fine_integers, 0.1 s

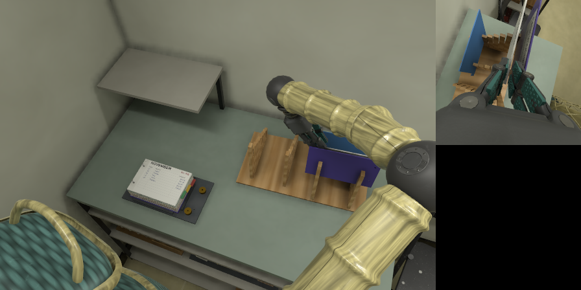R 778 -236 299, 3 -53 -85, -100 -6 1, 12. Base. Camera 91 -293 1213, 51 31 -80, 39 -92 -11
77790,-23576,29897,19684,-18508,5575,1203,0,0,0

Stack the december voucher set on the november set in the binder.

77717,-23643,27761,19695,-18509,5588,1200,-3,2,-2
